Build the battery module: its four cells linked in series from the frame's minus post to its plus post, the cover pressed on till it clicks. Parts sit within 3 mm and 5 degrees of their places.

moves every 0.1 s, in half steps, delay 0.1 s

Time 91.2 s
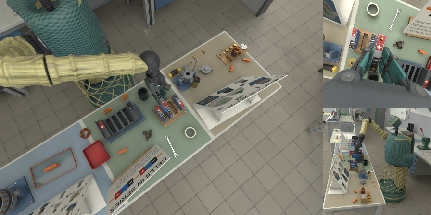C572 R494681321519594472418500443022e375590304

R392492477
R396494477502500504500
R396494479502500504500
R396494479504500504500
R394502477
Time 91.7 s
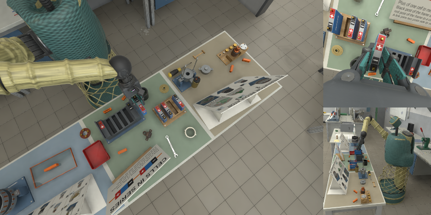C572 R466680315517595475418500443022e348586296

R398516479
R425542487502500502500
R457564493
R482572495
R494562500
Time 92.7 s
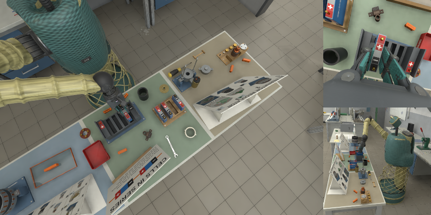C572 R449699312516596476418500443022e338592289

hold
hold
R502500500
R502504500
R502508502500502502500
R502508502
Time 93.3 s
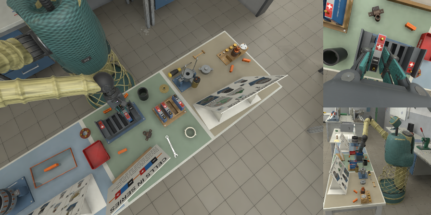C572 R450700312516596476418499443022e339592289

R502508502
R502508502
R502508502
R502508500
R502506498
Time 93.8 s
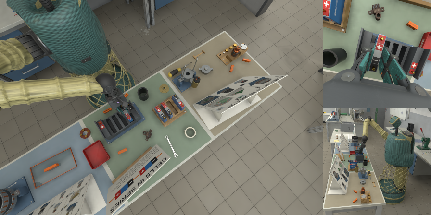C572 R450703312515596476418499443022e341593289

R502504496
R502504498
R500506500498500498500
R498508502496500496500
R498506504494500496500
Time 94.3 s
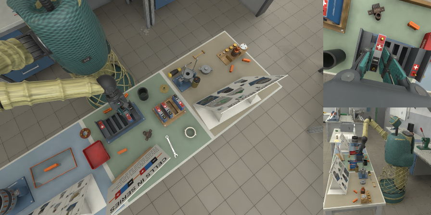C572 R450705311517595475418499443022e342594288

R498506504494500496500
R498506504496500496500
R496508504496500496500
R498508504
R500508502
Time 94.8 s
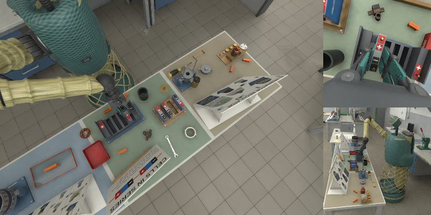C572 R450708312519594471418500443022e344592290

R500508502
R498510502
R498508502
R500508500
R500508500
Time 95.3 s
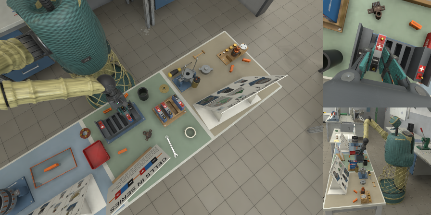C572 R450711312519594471418499443022e345593289

R500508502
R500508502
R500508502
R500508502
R500506500
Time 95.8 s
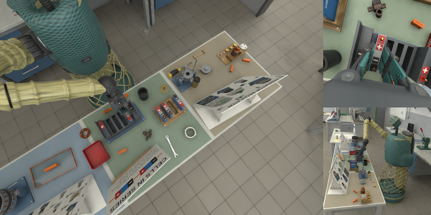C572 R450714312519594471418499443022e347594289

R500502500
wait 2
R500500500
R498500500500500502510
R498500498500500500506
hold
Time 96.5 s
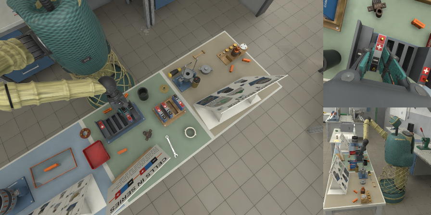C572 R449714312519594471418499443028e346595289

R500498500
hold
hold
R500480500
R502460500
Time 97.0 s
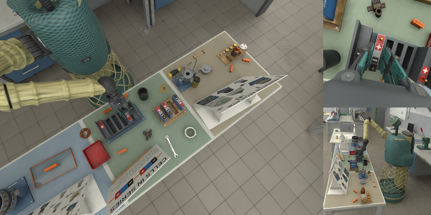C572 R449712312519594471418499443028e345594289

R506438502
R518426501
R550436503504500500500e509494509
R584456505506498498503
R606476503506498498500
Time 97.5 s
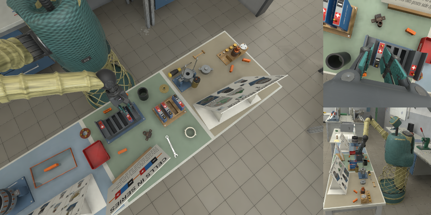C572 R459696313521594473418502443028e346591292

R610486503504498496504
R611492505
R608496503498500500500
R604504503494500502500
R595514506494500502500
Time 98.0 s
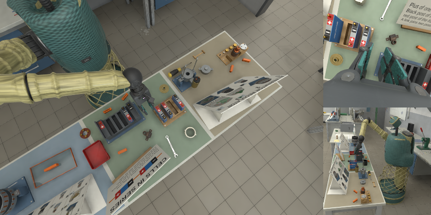C572 R488694313520594474418501442032e370596297

R570528503494500500500
R546540501
R522538501
R506526500
R498514500500500500500
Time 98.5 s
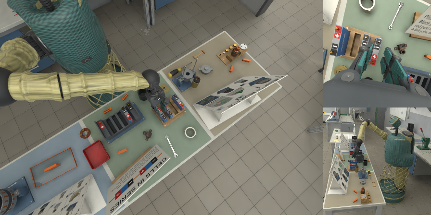C572 R500702314519594472418500442032e383601300

hold
hold
hold
hold
R500518500
R502538500
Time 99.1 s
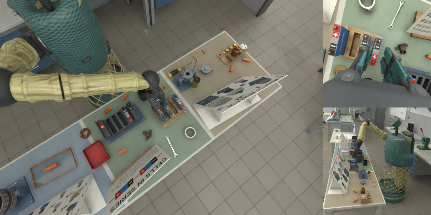C572 R500703314519594472418500443032e383602299

R502548500498502498500
R500544500
R498534502
R500522500
R500510500
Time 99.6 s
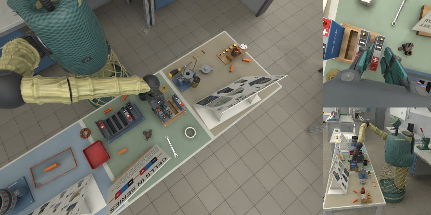C572 R500714313520594471418499443032e387605299

hold
hold
R500500502500500500468
hold
hold
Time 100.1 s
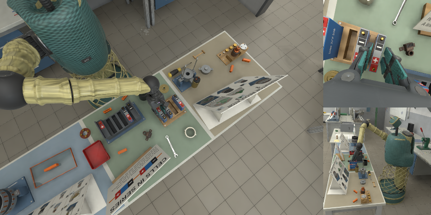C572 R500715314520594471418500443023e387605299

R500498500
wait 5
R500496500
hold
hold
hold
R500478502
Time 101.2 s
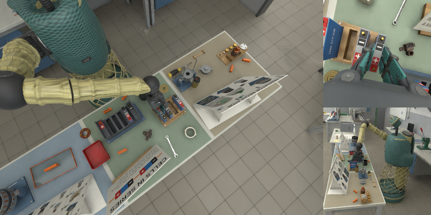C572 R500715313520594471418500443022e387606299

R500456502
R500430500
R498412500
R498398498
R490396497
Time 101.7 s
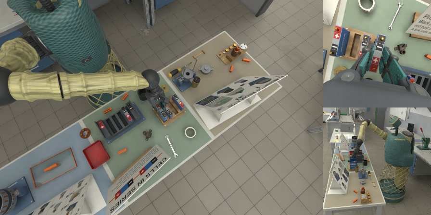C572 R499696313520594471418500443022e381598301

R457414491502500502500
R423440481
R400466474
R392482473502500502500
R392492473504500504500
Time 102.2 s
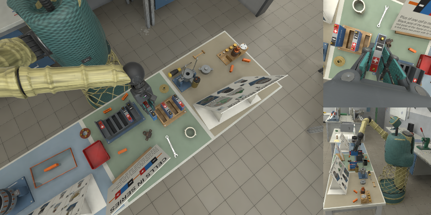C572 R479681309519594472418500443022e358590296

R390494473
R388494473502500504500
R390492473502500504500
R392492473e388510477
R390494473504500502500e384516479
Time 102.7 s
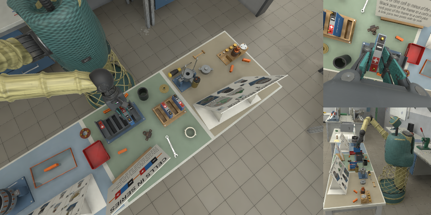C572 R450680301518595474418500443022e329590290

R390502473e385518487
R394514475502502504500e395524489
R423542481
R453568489
R480578495502500502500
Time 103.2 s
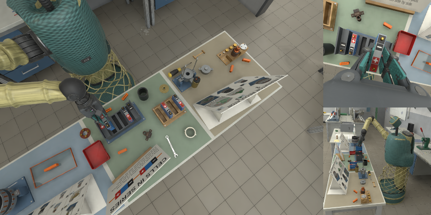C572 R428688296516596476418500443022e307596286

R492568501
R498548502
R500528502
R500510502
hold
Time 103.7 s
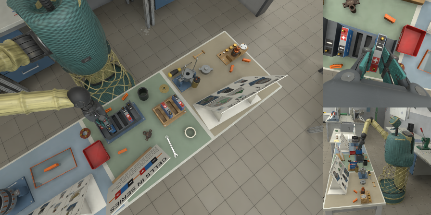C572 R427700295516596477418500443022e309600283

hold
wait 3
R500498500
R500502500498500500500
R500504502
R502506502
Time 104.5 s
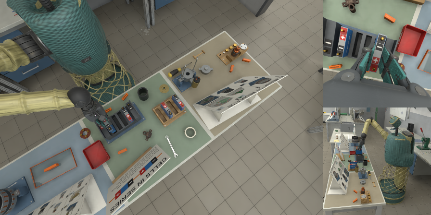C572 R427701295516596476418500443022e310600283

R500506500
R500506500
R500506502498500498500
R500506502
R500506500
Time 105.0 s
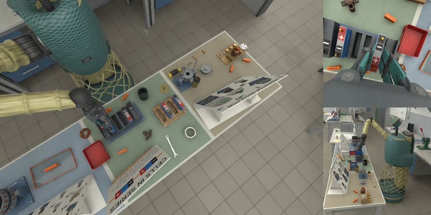C572 R427703295517595475418500443022e311601282

R502506498
R504504496
R502504498498500500500
R500506502496500498500
R498508504494500496500
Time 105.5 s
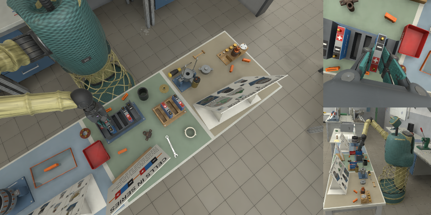C572 R427705295517595474418499443022e312601282

R498508504494500494500
R498506504496500496500
R498506504496500496500
R498508504
R500508502
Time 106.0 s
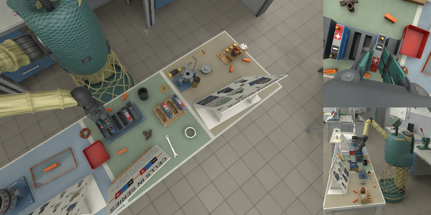C572 R426708296520593470418500443022e312601282

R500508500
R500510500
R500510502
R500508502
R500508502
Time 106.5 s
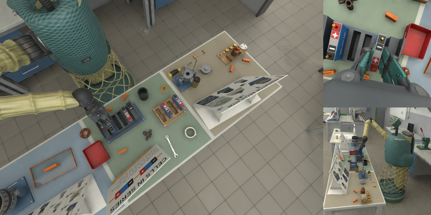C572 R426711296520593470418500443022e313602281

R500508502
R500508500
R500506500
R500508502
R500508502
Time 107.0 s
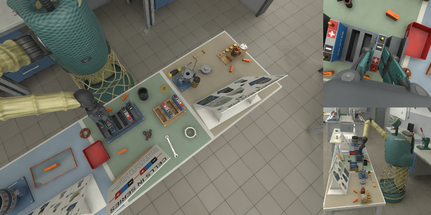C572 R426713296520593470418500443022e314603280

hold
R500500502
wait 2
R502500502
R502500502498500500510
R504500502500500500506
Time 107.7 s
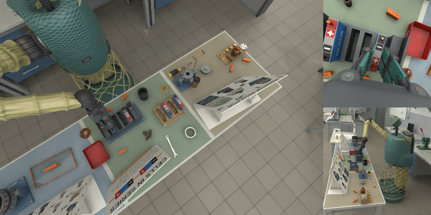C572 R426714296520593470418499443024e315603280

R504500502500500498500
hold
hold
hold
hold
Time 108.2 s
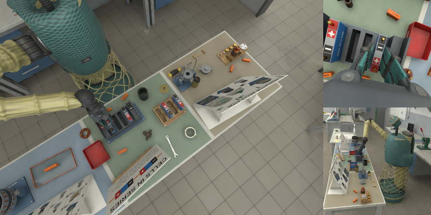C572 R427714296520593470418500443028e315603280

hold
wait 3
R500484500
R500464500e485490509
R500440498500502500500e475482514
R499430488500506502500e471478518
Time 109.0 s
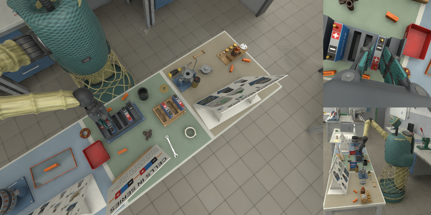C572 R427707296520593470417500444028e312601282

R501438458504512500500
R503454426506516500500
R502472404506520498500
R501486398506522496503
R502492404506522494500
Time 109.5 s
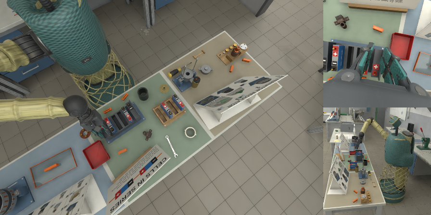C572 R427696277518594472410504457031e304602282

R500496414503520492500
R500498436502516494500
R502498462500510498500
R503498484
R502498498498502500500
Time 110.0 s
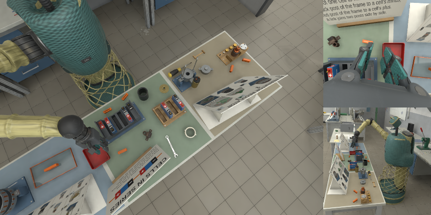C572 R427695262518594472406508468031e302606280

hold
hold
B500500501
R500500500 B498500507
B493500519
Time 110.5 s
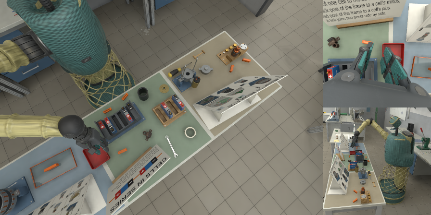C572 R428695262518594472406508468031e303605280

R502500502 B488500533
R504498506 B484499545
B481499556
R504500502 B478499565
B475498571
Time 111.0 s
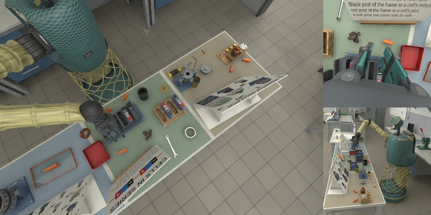C572 R452695284522594475413508452031e327605280

B474498575
R500498504 B474498574
B474498573
B476498568
B478499561
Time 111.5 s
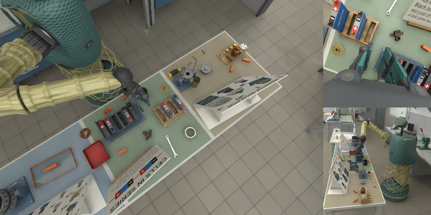C572 R481695326528594482429508430031e361605287

R500500498 B481499552
B485499542
B490499529
R500500498 B495500515
R498500496
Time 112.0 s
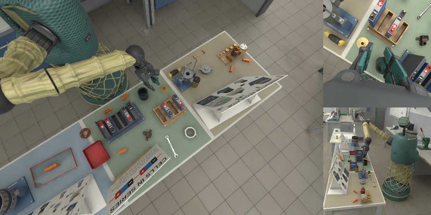C572 R490695349530594486439508421031e377605294

hold
hold
hold
R509498487500504500500
R520498471500508500500
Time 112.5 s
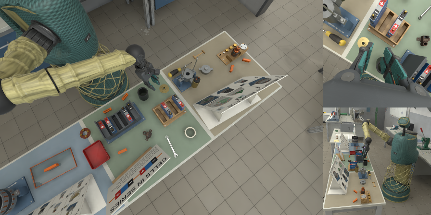C572 R491695347530594486438508422031e376605294

R533498452498514500500
R542496437496520502500
R549494427494524504500
R551498425492524505500
R549506429490520503500
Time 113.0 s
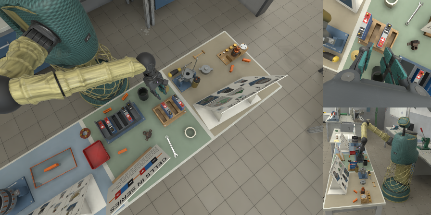C572 R502694330524594478425504434031e383606297

R542518439492518503500
R527530458494514502500
R517538477496510500500
R507532491
R502520498
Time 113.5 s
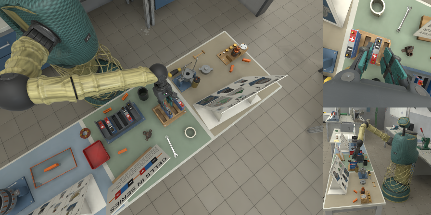C572 R509702320520594472418500442031e390609299

hold
R500502502
R500500502
hold
hold
hold
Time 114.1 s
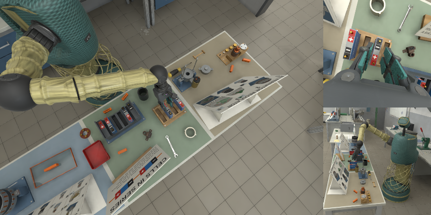C572 R509703320520594472418500442031e391609299

R500518500500502500500
R500536500
R500546500
R500544500
R500532502
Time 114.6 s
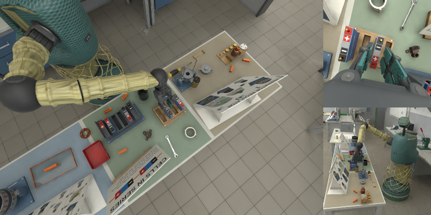C572 R509712320520594471418500443031e393612299

R500522502
hold
R498502500
hold
R500498502500500500469
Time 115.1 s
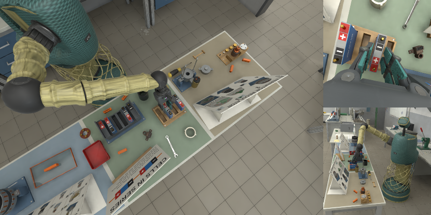C572 R509715320520594471418500443031e394613298

R500500502
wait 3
R500500500
hold
hold
R500482500
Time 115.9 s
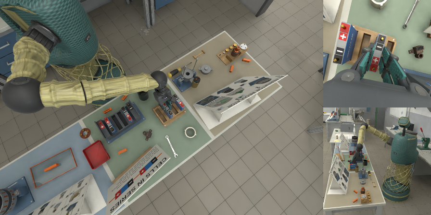C572 R509715320520594472418500443022e394613298

R500462500
R500434502
R500416502
R500402502e476470506
R496398500e472470504
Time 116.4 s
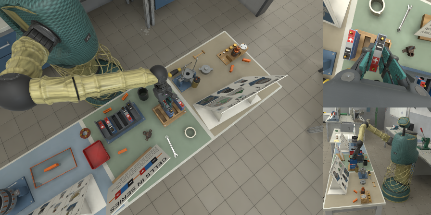C572 R509698320520594472418500443022e389608299

R468410494
R435430488500500502500
R411456482502500502500
R402476478
R398488479502502504500
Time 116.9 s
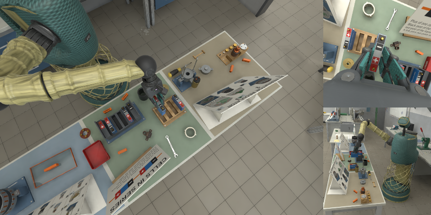C572 R491682316520594473418500443022e369602293

R396490479502502504500
R397490481502500504500
R394492479504500504500
R396492479e397538463
R396494479
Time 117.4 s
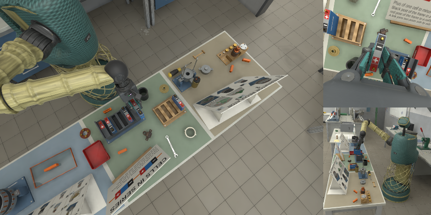C572 R464680310518595475418500443022e342608284

R396504479502500504500
R403518482
R433546488
R464570494
R488574499
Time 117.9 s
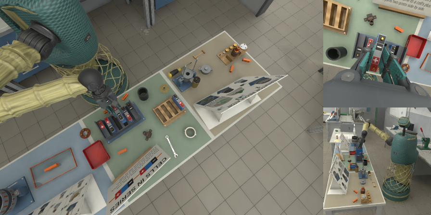C572 R443689306516596476418500443022e323621277

R496562502
R498540502502500500500
R498524502
R500510502
hold
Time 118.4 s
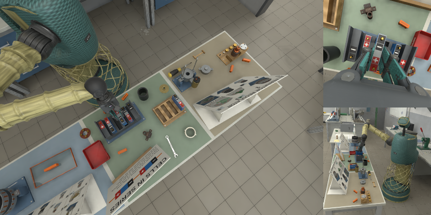C572 R443700306516596477418500443022e324625275

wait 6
R500496502
hold
hold
R498498502
R498502502
R498506504
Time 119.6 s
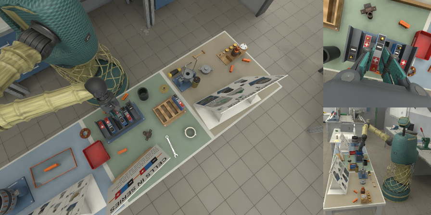C572 R443700306516596477418500443022e324625275

R500506504
R500506502498500498500
R498506502
R496506502
R500506502
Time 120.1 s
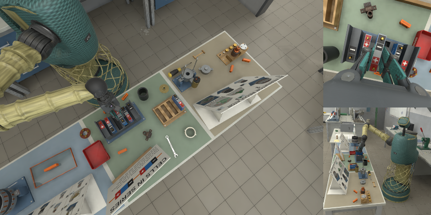C572 R442702307517596476418500443022e324626275

R502506500
R504504498
R502504498500500498500
R500506502498500498500
R498506504496500496500
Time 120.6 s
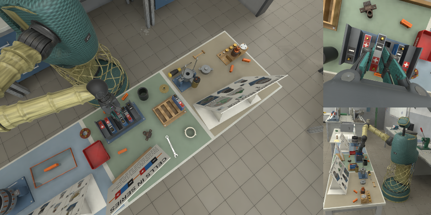C572 R443704306517596476418501443022e324626274

R498506506494500494500
R496506506494500494500
R496508506494500496500
R498508504
R498506504
